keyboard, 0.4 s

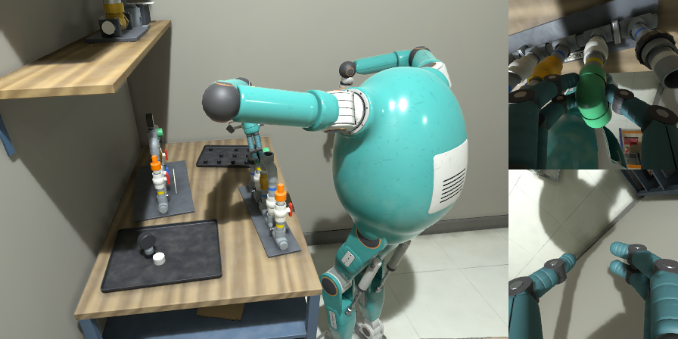R 386 602 1502, -1 100 0, -80 -1 59, 37, tips 0 -28 145, 12 26 146, -12 26 147. L 6 544 1067, 24 97 -8, 7 7 100, 21, tips 0 18 144, 12 -22 145, -12 -17 146. Base. Camera 745, -1 49 87, 100 3 0

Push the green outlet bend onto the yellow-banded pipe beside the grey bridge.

L> w1 x15 thumb 0 12 8 index 0 -12 5 middle 0 -10 5
